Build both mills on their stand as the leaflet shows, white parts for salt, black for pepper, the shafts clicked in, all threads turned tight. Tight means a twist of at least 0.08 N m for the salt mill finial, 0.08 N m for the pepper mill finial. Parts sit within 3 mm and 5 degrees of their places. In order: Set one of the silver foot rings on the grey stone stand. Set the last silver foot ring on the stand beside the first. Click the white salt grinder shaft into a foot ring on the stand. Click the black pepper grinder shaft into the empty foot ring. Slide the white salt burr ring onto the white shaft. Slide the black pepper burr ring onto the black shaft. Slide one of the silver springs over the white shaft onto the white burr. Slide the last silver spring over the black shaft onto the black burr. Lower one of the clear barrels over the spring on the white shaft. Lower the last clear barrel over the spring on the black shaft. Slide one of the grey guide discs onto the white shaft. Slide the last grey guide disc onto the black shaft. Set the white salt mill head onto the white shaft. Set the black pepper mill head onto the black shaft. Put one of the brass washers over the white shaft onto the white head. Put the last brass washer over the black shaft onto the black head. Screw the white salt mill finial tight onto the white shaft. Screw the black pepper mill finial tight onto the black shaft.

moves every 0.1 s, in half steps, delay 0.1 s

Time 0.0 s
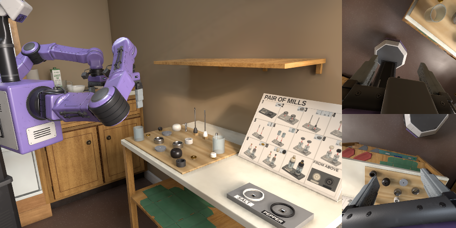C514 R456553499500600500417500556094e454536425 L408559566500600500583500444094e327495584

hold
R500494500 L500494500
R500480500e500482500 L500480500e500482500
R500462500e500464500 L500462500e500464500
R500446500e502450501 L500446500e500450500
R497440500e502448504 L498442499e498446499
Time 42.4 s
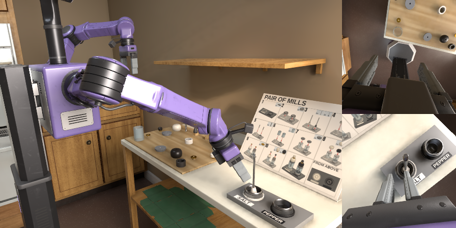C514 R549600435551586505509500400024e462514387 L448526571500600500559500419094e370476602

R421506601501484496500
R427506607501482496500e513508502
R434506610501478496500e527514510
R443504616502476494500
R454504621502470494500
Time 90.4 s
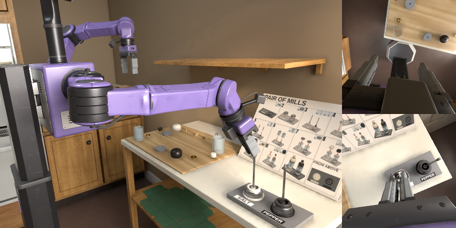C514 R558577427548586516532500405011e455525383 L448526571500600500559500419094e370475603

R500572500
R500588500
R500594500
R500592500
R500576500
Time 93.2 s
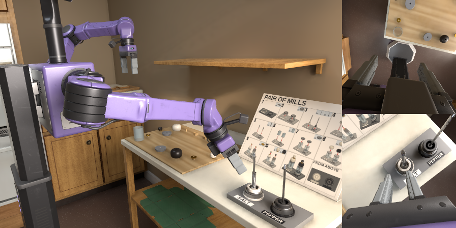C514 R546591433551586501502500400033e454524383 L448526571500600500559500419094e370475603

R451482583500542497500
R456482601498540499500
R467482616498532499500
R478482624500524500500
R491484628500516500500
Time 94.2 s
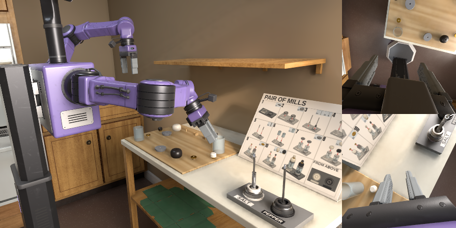C514 R537584486549585483468499405033e494530414 L448526571500600500559500419094e370475603

R527498629501484498500
R528500627503482500500
R529506628503480500500
R531510627502478501500e523520602
R531518627500476500500
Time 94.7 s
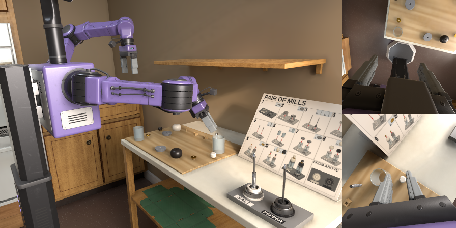C514 R543585513550586489480500402033e503533439 L448526571500600500559500419094e370475603

R532524625502474501500
R530534624503472500500
R527542617503472500500e494526596
R522556601503476500500e487534584
R516562582502480501500
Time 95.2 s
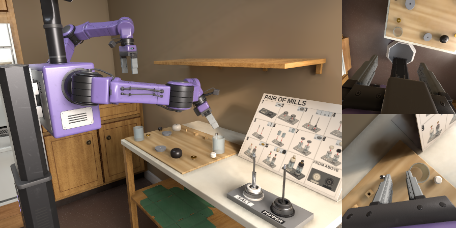C514 R550592542550586499499499400033e503539463 L448526571500600500559500419094e370475603

R510560551503486500500
R506548526501492498500
R504528508
hold
R501502498
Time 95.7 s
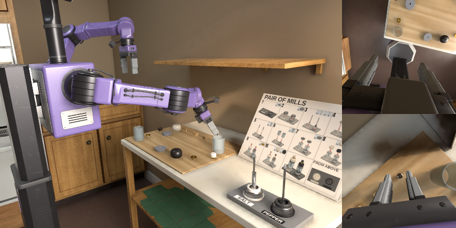C514 R551603551550587503506500400033e501542470 L448526571500600500559500419094e370475603

hold
hold
hold
hold
R501512498
R502526497
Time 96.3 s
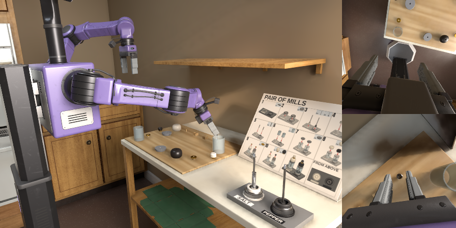C514 R551603551550587503507500400033e501542469 L448526571500600500559500419094e370475603

R502542497e493522503
R502546497
R501542498
R500530500
R500516500
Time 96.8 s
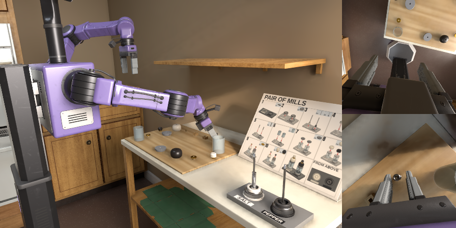C514 R552613550550587503507500400033e500546471 L448526571500600500559500419094e370475603

hold
R500502500
hold
hold
R500500500500500500467
hold
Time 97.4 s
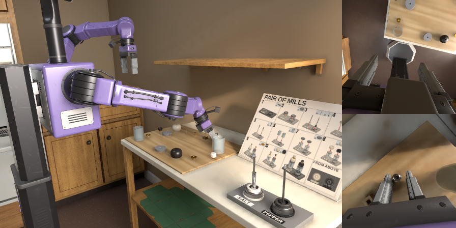C514 R552614550550587503507500400028e500547471 L448526571500600500559500419094e370475603

hold
hold
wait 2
R500480500
R500458500
R500436500e509476487
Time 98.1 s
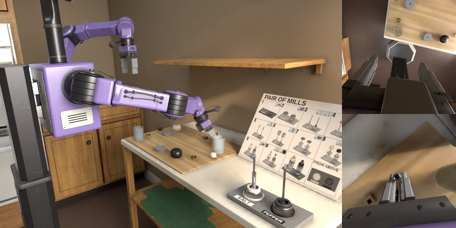C514 R552609550550586503507500400011e500545470 L448526571500600500559500419094e370475603

R499428494e510476483
R504422473500498503500e515472464
R509422445499498504500e518466439
R516432416500496507500e517470414
R518444395499496509500e510478399
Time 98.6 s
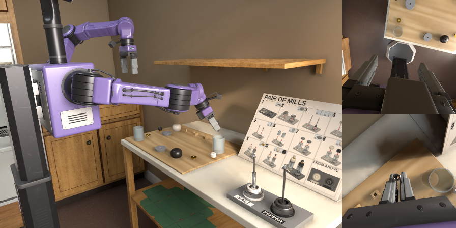C514 R553594542548587504508500400011e504538459 L448526571500600500559500419094e370475603

R520458385499496509500
R519470379498496510500
R518478378499496509500
R519482376499494509500e479490395
R518486373497494508500
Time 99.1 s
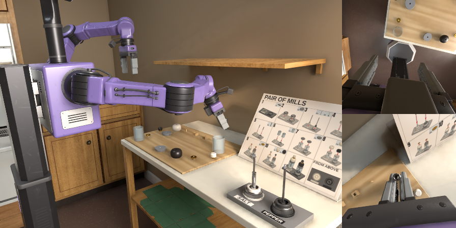C514 R557586515543590506512501401011e502534434 L448526571500600500559500419094e370475603

R518490373498496506500
R517490375499498504500
R516492374499498504500
R514490376499498502500
R516490374
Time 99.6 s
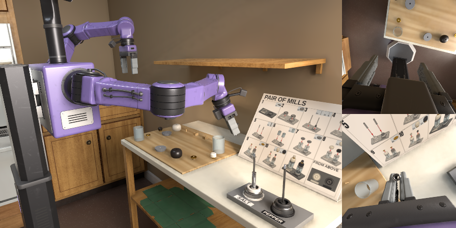C514 R562583483539592506515500401011e493530413 L448526571500600500559500419094e370475603

R514488376
R514488376500500497500
R514484376501502496500
R514482376502504494500
R514478376500506493500
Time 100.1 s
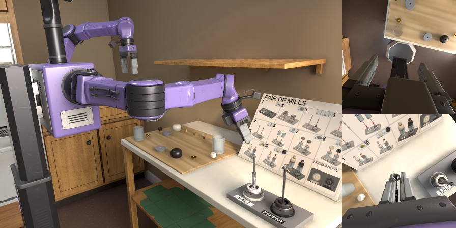C514 R565580454542590506514501401011e480526397 L448526571500600500559500419094e370475603

R514476376
R516474377499506494500e447482465
R516476377500506493500e449484469
R516476377500506493500e451482473
R516476379500506493500
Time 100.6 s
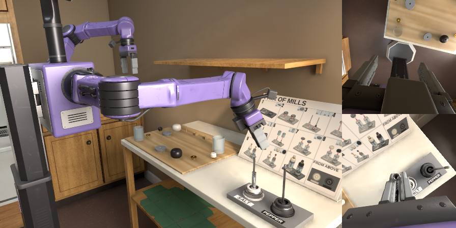C514 R568575428547588505510500400011e467523389 L448526571500600500559500419094e370475603

R516478387
R514486400501504496500
R511498422501504496500
R507506449
R503506475
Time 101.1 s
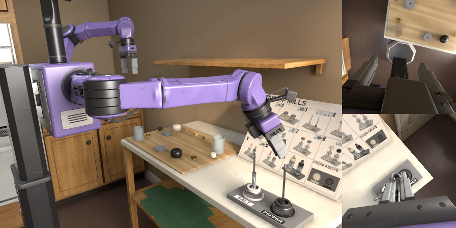C514 R571573407550587504507500400011e462522386 L448526571500600500559500419094e370475603

hold
hold
R500500500
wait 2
R502506501
R503512502
R502520501
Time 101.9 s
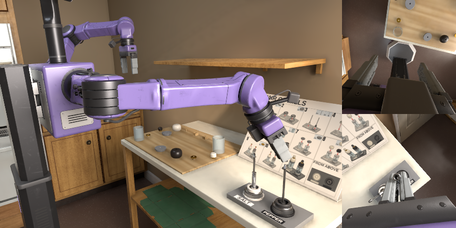C514 R572574406550587503507500400011e462522386 L448526571500600500559500419094e370475603

R500520500
R500514500
R500506500
hold
hold
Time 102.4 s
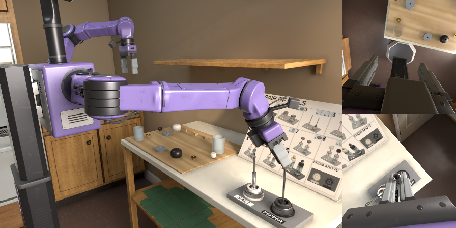C514 R572577406550587503507500400011e463523387 L448526571500600500559500419094e370475603

R500520500
R500542500
R500570500
R502588501
R500596500
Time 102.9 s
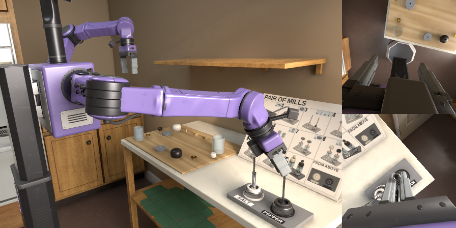C514 R572588406550587503507500400011e464523387 L448526571500600500559500419094e370475603

R502594501
R503576500
R503556500
R501530498
hold
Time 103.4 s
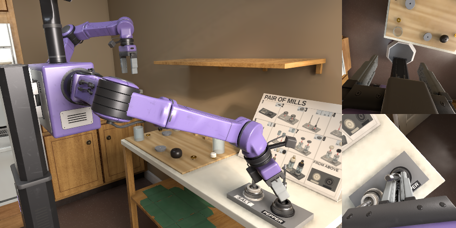C514 R572604406550586503507500400011e468525389 L447526571500600500559500419094e370475603

hold
hold
R502500501500500500514
hold
hold
R500500500
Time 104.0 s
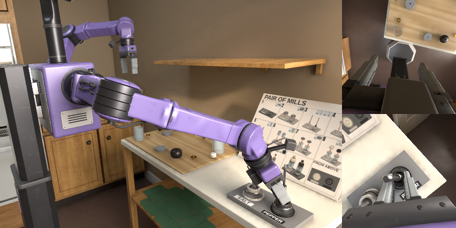C514 R572604406550586503507500400025e468525389 L448526571500600500559500419094e370475603

hold
hold
R497480500500500500540
R492462501499498502540
R460454508499488504521
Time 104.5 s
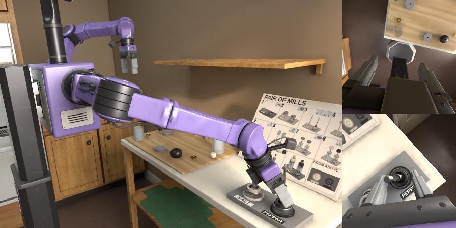C514 R571600407550587504508500400067e467525388 L448526571500600500559500419094e370475603

R421462515499476512500
R390474528498466513500
R377486536497462515500e421476473
R374494543496460517500e428470481
R375498552495460518500e436476487
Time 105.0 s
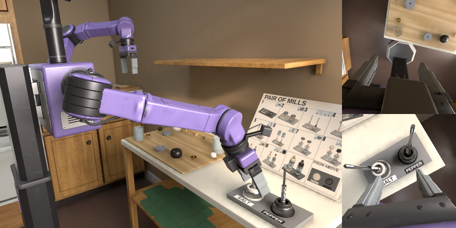C514 R546595414538592513534499406075e450520382 L448526571500600500559500419094e370475603

R380502562495460518500e445480491
R386504571494460515500
R394506582494462515500
R402508590492466514500
R415508599494470513500
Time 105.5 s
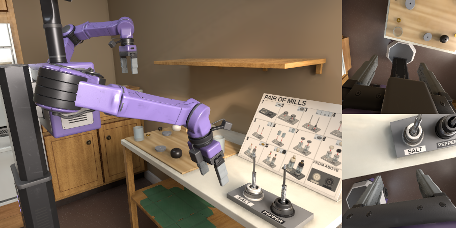C514 R523596429525595517558499418075e441516381 L448526571500600500559500419094e370475603

R427508607495474511500
R437508614496478509500
R446506618495484507500
R456506621497488505500
R464504624498492503500
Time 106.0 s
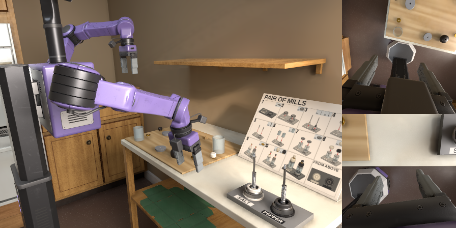C514 R509597455516597516570500429075e452517383 L448526571500600500559500419094e370475603

R471502624
R474502626499500502500
R477500626499504502500
R477498626502508501500
R479496627503510500500
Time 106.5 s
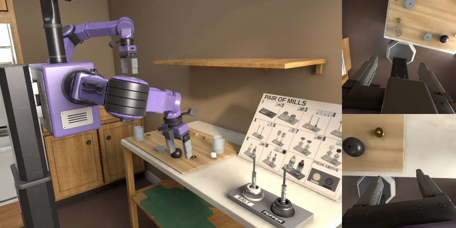C514 R503598484515598514570500428075e478527396 L448526571500600500559500419094e370475603

R477496626501512498500
R476496625501514498500e587550616
R473494625501516498500e576548622
R470492623504518498500e561540629
R465490622502518497500e552526635
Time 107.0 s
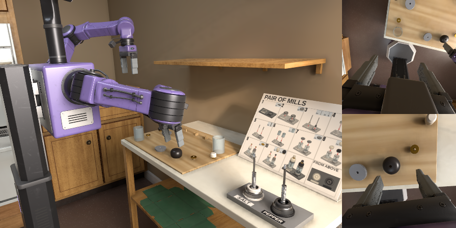C514 R498597513517598513561500421075e498538423 L448526571500600500559500419094e370475603

R462490620502520497500e540518638
R457490619502520497500e528510640
R451488617504520498500e514506640
R446488614502522497500e504496640
R442486611501522498500e491492641
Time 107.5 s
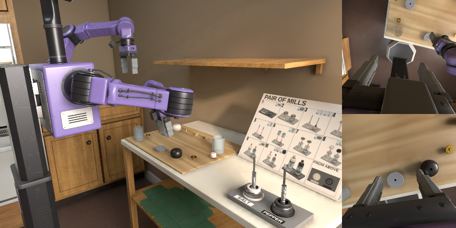C514 R488594541522597511547500412075e504540455 L448526571500600500559500419094e370475603

R436488609501522498500e481488634
R429486604503522500500e468486632
R426488597503520500500e461482622
R443492567503514500500e467488585
R470496532e482498539
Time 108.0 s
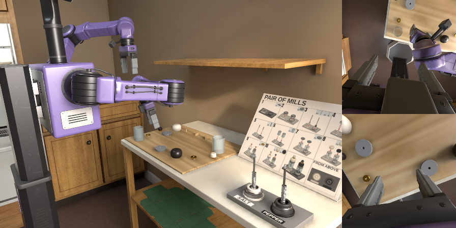C514 R472592563524597508532499405075e497536484 L448526571500600500559500419094e370475603

hold
hold
R501500498500500500500
hold
hold
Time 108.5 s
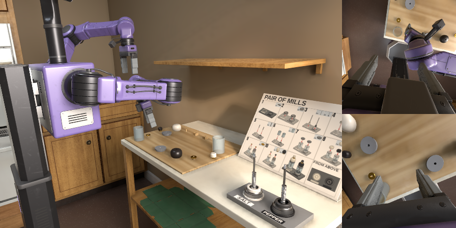C514 R471592564525597508531500405075e496537485 L448526571500600500559500419094e370475603

L486486502
L475472504
L457450506
L440438509
L434432510e446500504
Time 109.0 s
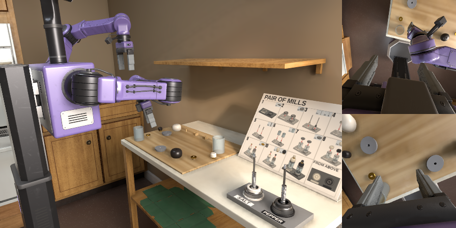C514 R472592564524597508531500405075e496536485 L441518572500600500559500419094e363474603

L437434509e454506507
L451448507e471510509
L468462504e483510510
L483482503e495508507
hold
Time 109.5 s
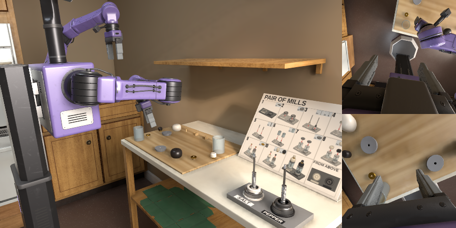C514 R471592564525597508531500405075e496536485 L430507574500600500559499419094e356476605

hold
hold
R490494510500504500500
R477488523500508500500 L498498499
R454488541500512500500
R438492554500514500500e456486569
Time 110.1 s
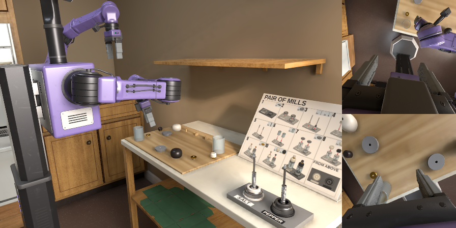C514 R469590567525597507528500404075e494534491 L430507574500600500559500419094e356476604

R431498559501514498500e448498571
R435504554501512498500
R451514539
R468518524502504501500
R486516510
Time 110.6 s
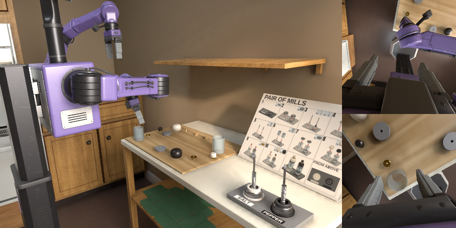C514 R455591578526596505519499402075e483534504 L430507574500600500559500419094e356476605

hold
hold
hold
L500500500
R500502500
R500512500
